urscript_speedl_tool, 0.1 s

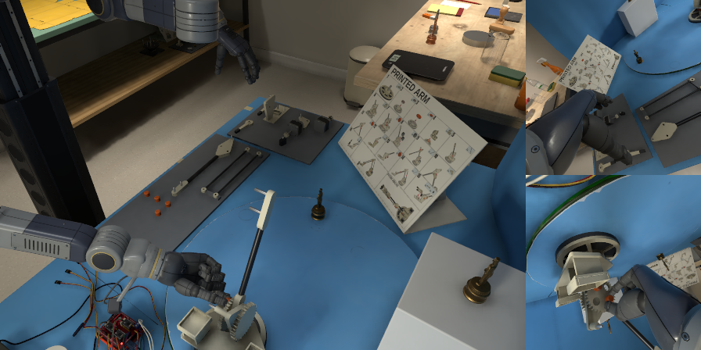R -77 688 445, 85 0 -53, 38 70 60, 3, tips 15 34 125, 16 59 126, 7 45 63, -10 43 56, -22 42 51. L -89 564 1123, 0 100 0, -87 0 49, 96, tips 15 12 123, 21 -106 124, 4 -106 125, -13 -107 122, -28 -104 102. Base. Camera 816, 0 65 76, 100 1 0

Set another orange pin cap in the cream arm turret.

speedl(in_tool([0.000, 0.000, 0.000, 0.00, 0.00, 0.00]), a=5) # right
rq_move(245) # right
set_thumb([0.000, -0.031, 0.005]) # right
set_index([-0.003, 0.028, 0.008]) # right
set_middle([0.000, 0.000, 0.000]) # right
set_ring([0.000, 0.000, 0.000]) # right
set_little([0.000, 0.000, 0.000]) # right
speedl(in_tool([0.000, 0.000, 0.000, 0.00, 0.00, 0.00]), a=5) # left
rq_move(0) # left
set_thumb([0.000, 0.000, 0.000]) # left
set_index([0.000, 0.000, 0.000]) # left
set_middle([0.000, 0.000, 0.000]) # left
set_ring([0.000, 0.000, 0.000]) # left
set_little([0.000, 0.000, 0.000]) # left
set_base([0.000, 0.000, 0.00])
